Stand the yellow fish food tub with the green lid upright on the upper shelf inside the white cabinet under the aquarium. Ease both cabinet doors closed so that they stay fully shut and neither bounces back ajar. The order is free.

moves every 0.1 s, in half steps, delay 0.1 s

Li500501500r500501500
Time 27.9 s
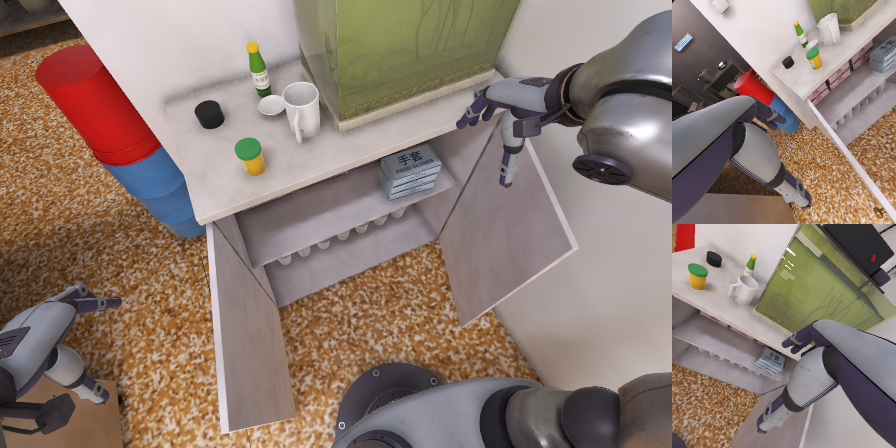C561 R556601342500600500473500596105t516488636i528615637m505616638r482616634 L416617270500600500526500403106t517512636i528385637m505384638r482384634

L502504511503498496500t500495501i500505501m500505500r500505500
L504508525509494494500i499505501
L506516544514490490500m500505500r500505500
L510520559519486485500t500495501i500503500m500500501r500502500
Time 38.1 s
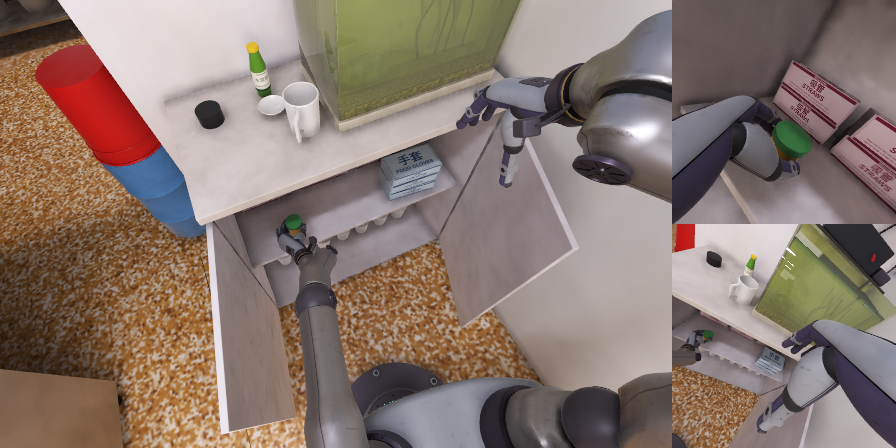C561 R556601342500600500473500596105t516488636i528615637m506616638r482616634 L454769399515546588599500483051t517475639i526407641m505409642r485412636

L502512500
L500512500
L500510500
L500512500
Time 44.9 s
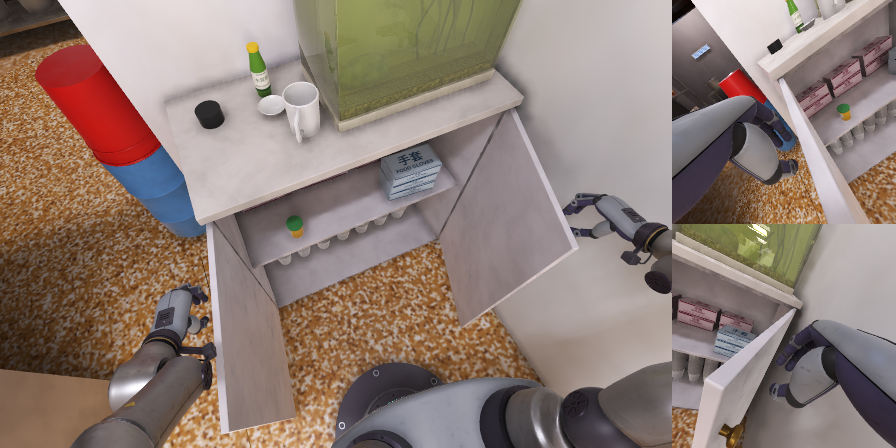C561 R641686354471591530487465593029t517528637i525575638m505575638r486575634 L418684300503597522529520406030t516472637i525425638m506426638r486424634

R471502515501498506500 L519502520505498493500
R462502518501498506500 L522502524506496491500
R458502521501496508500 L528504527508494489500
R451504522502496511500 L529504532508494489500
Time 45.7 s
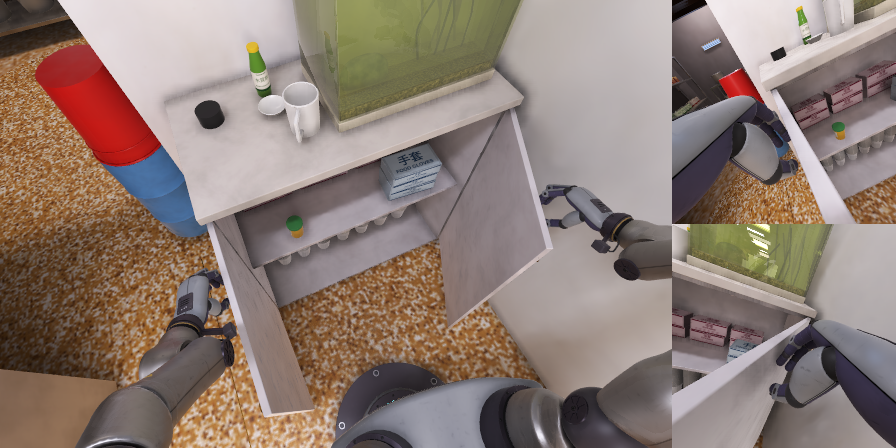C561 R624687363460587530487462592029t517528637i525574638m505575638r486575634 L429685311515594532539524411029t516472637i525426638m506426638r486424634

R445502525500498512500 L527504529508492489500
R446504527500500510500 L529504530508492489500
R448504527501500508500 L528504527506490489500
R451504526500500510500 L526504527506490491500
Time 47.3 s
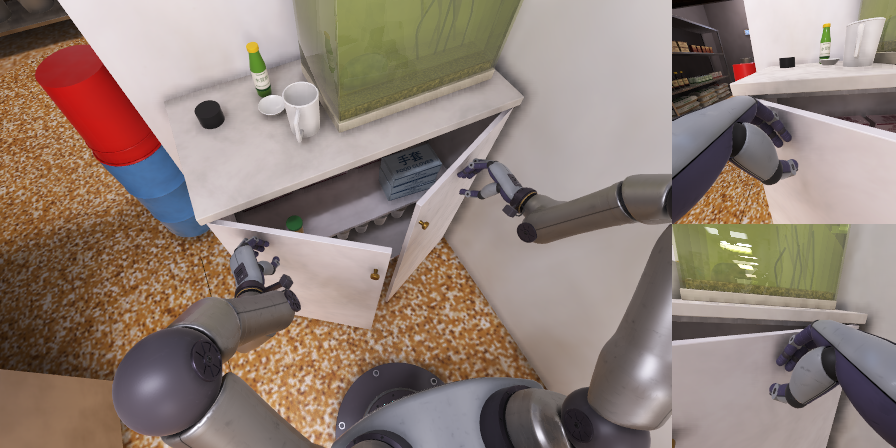C561 R581689388440572534503459591029t517528637i525574638m505575638r486575634 L453688336525580555568526431029t516472637i525426638m505426638r486424634

R466504529501506506500 L524508539507490495500
R469504525501506504500 L524508539507490497500
R469506523501504504500 L522508538507492497500
R469504523503504505500 L522506538507492497500
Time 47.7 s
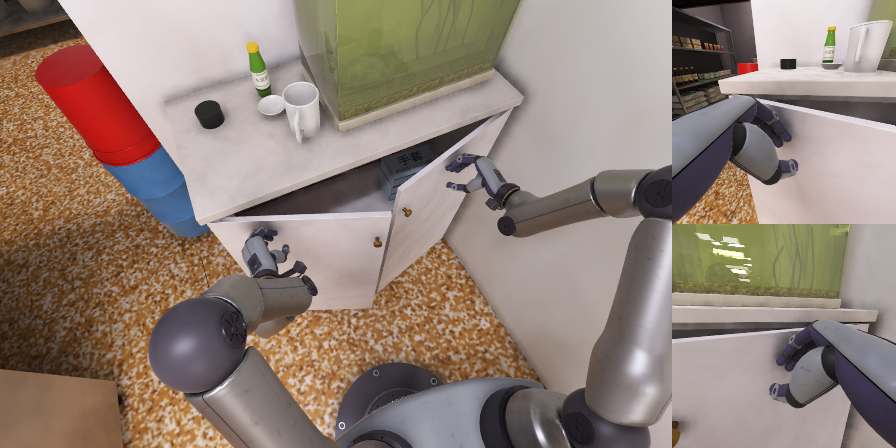C561 R573690394438569538508458590029t517528637i525575638m506575638r486575634 L458689345523576561574527438029t516472637i525426638m505426638r486424634

R472504519503504505500 L524506539508494499500
R475502516501504504500 L526504537508494499500
R475504514501504504500 L524504535508496499500
R475502514 L525504533508496499500
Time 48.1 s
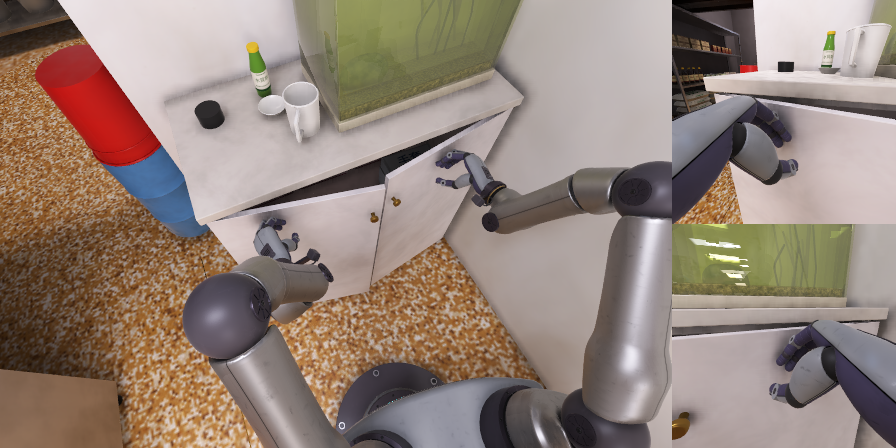C561 R567691399437566540512457590029t517528637i525575638m505575638r486575634 L463690353521572566577529444029t516472637i525426638m506426638r486424634

R478504512502502502500 L523504532506496499500
R480502511 L521502530506498499500
R480502509502502502500 L517502527506498501500
R482502509 L516502525504498501500
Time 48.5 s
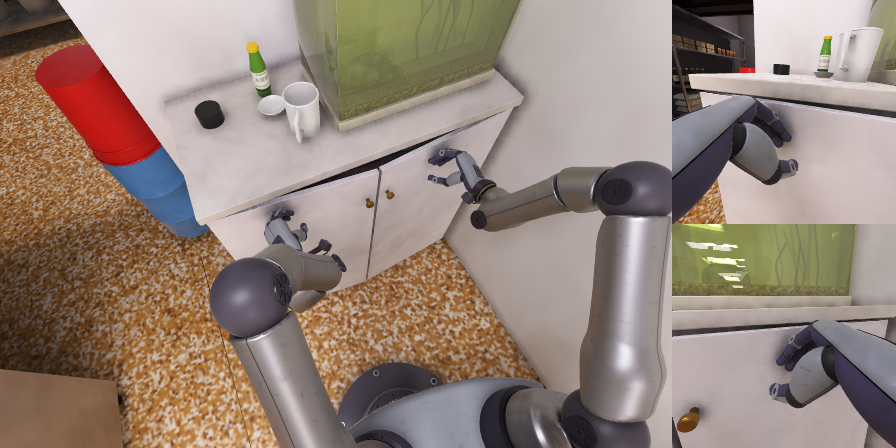C561 R563692401436565542515457589029t517528637i525575638m505575638r486575634 L467691359519569570579531447029t516472637i525426638m506426638r486424634

R486502510500500502500 L517502521504498499500
R486502508500500502500 L513502519
R487502506502502502500 L511502518504500501500
R487500506502502502500 L509500516
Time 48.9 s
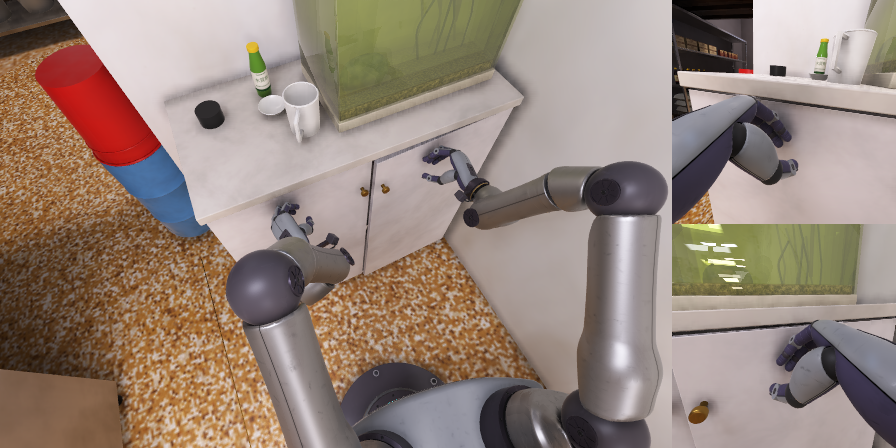C561 R559692403436563543516457589029t517528637i525575638m505575638r486575634 L471691365519566573580533449030t516472637i525425638m506426638r486424634

R489502504 L508502514502498500500
R491502505 L506502511502498498500
L505500507
hold
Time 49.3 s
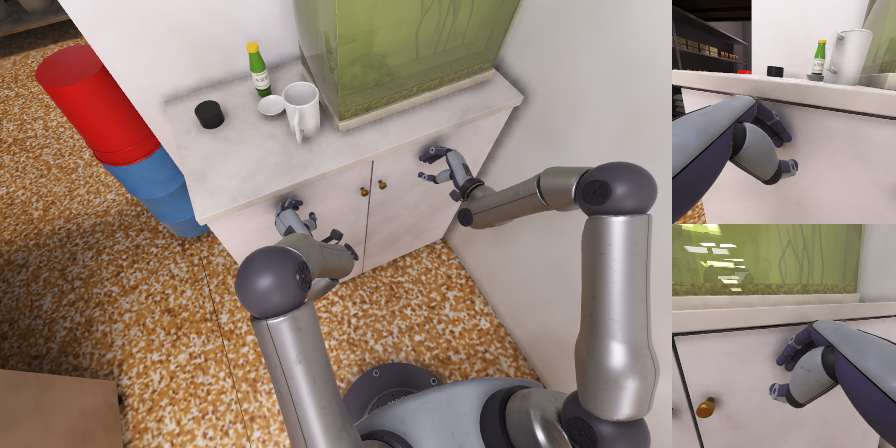C561 R556692404435563544517456588029t517528637i525575638m506575638r486575634 L473691368518565574580534451029t516472637i524427637m506426638r486424634

R500500500 L500500502i500497501
hold
R500500498t500498500i500502500m500502500r500502500 L500500498t500502500i501494501m500497500r500498500
R507498485t500492500i501508500m500508500r499508500 L506498487t500508500i501486501m500492500r499493500
R514494468t500487500i501513500m500513500r499511500 L513494472t500513500i502479500m500487500r499488500
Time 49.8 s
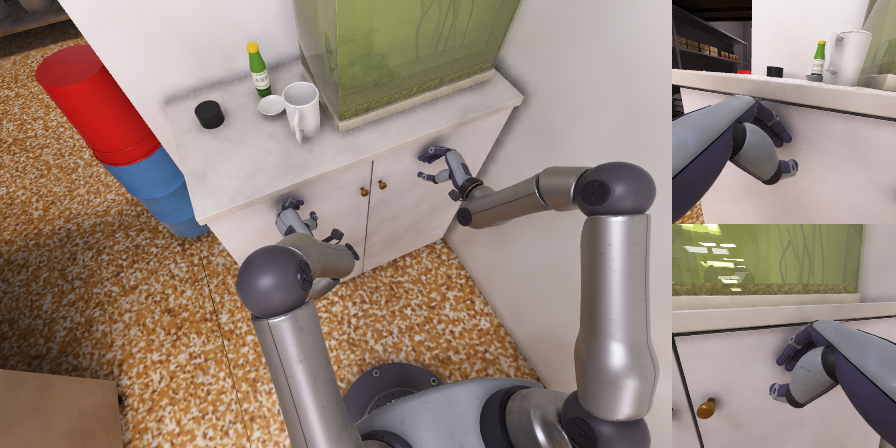C561 R556692404435563544517456588030t517528637i525575638m505575638r486575634 L473691368518564574580534451029t516472637i524427638m506425638r486424634

R521490453498500500500t500483500i502516500m500516500r499513500 L521490453496500499500t500517500i502478499m500484500r499487500
R527486442494500499500t500482500i502517500m500517500r499515500 L527488442494500499500t500518500i502484499m500483500r499484500
R530480434492500497500t500481500i502518500m500518500r498518500 L530482434492500497500t500519500i501487500m500482500r498482500
R531478430491500496500t500482500i501514500m500518500r498520500 L533476431491500496500t501517500i501491501m500483500r498481500
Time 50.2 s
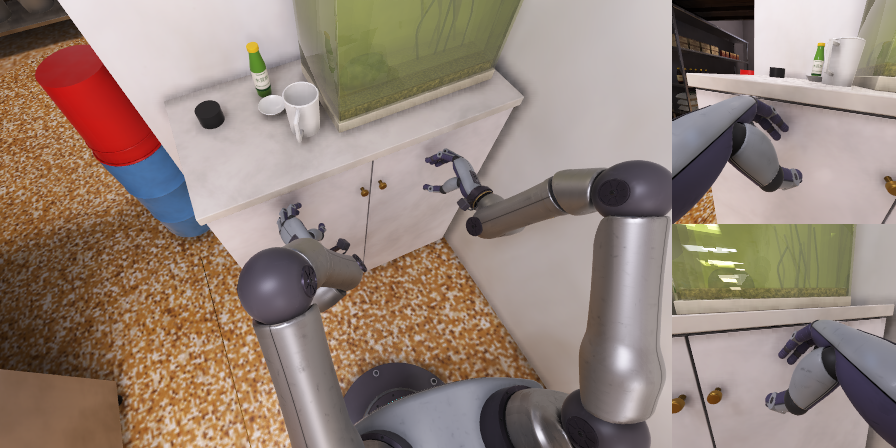C561 R559691397435563543517457589059t516514637i526589638m505589638r485588634 L477690361518566573580533450062t516486637i526405638m506410638r485411634

R528476432492500497500i501511500 L530474434492500497500t500512500i501492501
R525478441492498497500 L527478442492500497500t500506500i500495500
R518480454 L520482455494500497500
R516486466496500499500 L516486468
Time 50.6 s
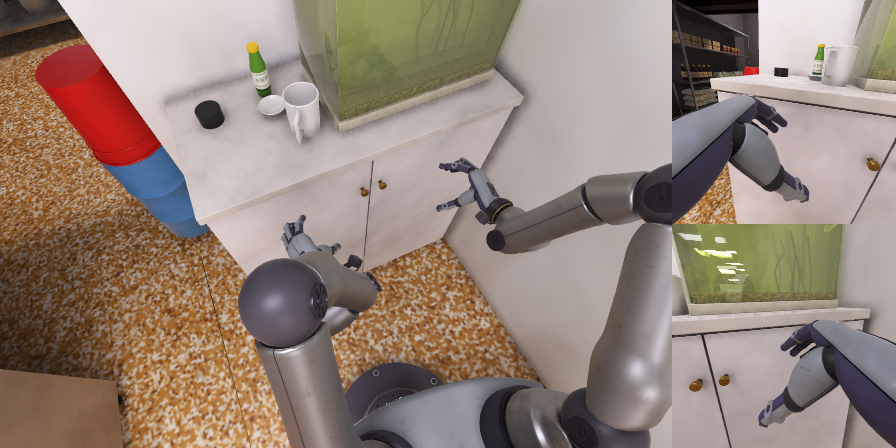C561 R566685381437567539516462591099t516493637i528608638m505609638r483610634 L484685345520570569581528449098t516506637i528392639m506391638r483391634

R509494483 L509492483
R501498494
hold
hold
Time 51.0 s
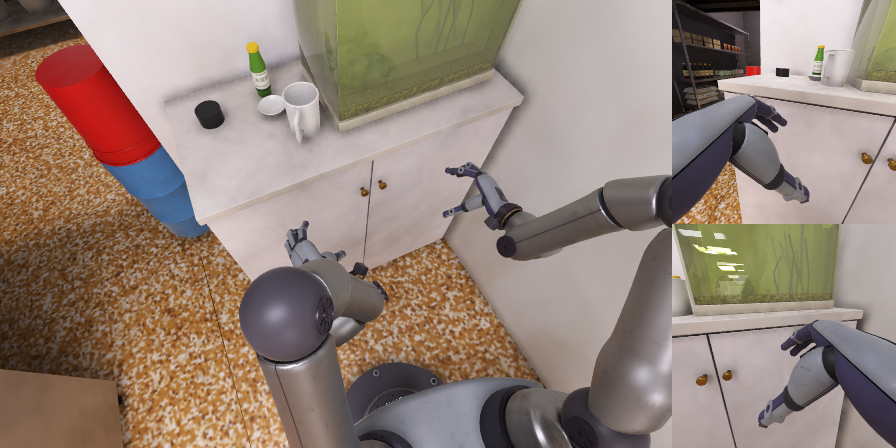C561 R569684376438568538516464592100t516493637i528609638m506610638r483610634 L486682340520570568581527449099t516507637i528391638m506391638r483390634

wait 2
L500502500
L500502498
hold
L500500500
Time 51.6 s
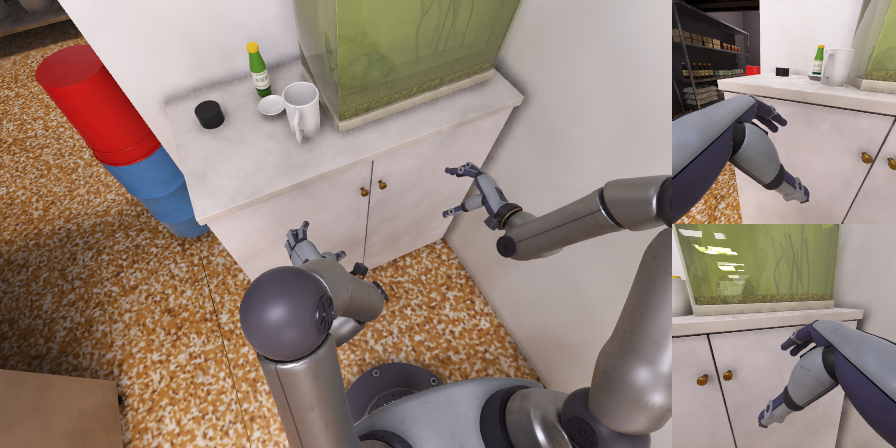C561 R568683376438568538516464592100t516493637i528609638m506610638r483610634 L486683340520570568581527448099t516507637i528391638m506391638r483390634

hold
hold
hold
hold
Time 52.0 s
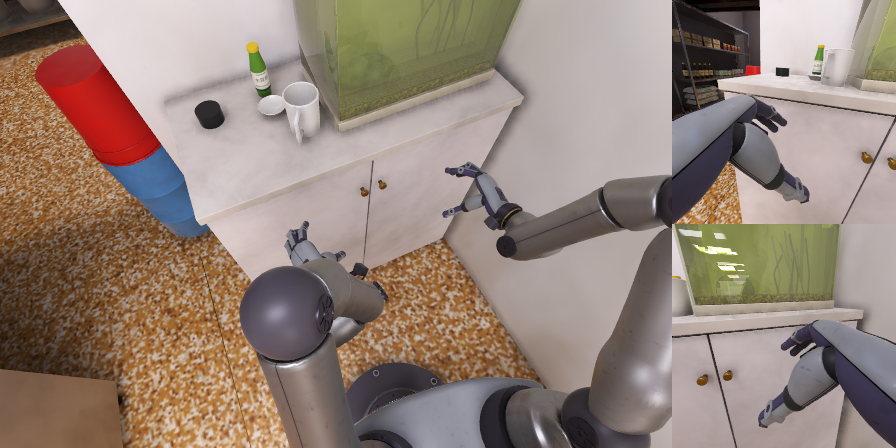C561 R568683376438568538516464592100t516493637i528609638m505610638r483610634 L486683340520570568581527448099t516507637i528391638m506391638r483390634

hold
hold
hold
hold
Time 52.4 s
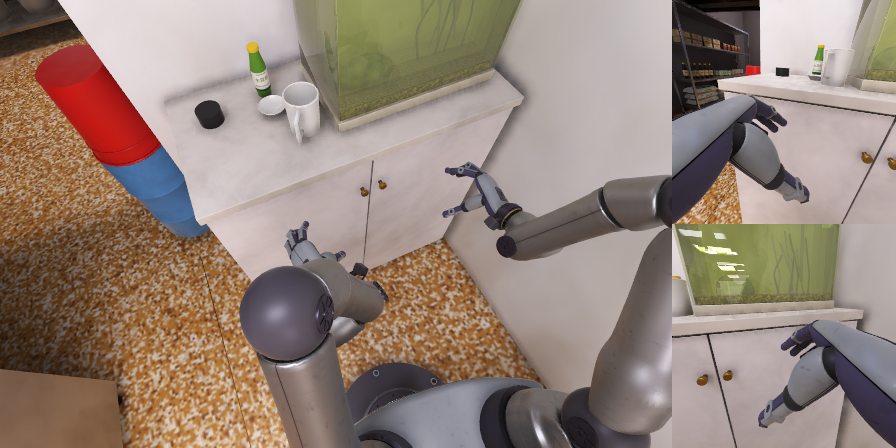C561 R568683376438568538516464592100t516493637i528609638m505610638r483610634 L486683340520570568581527448099t516507637i528391638m505391638r483390634

done
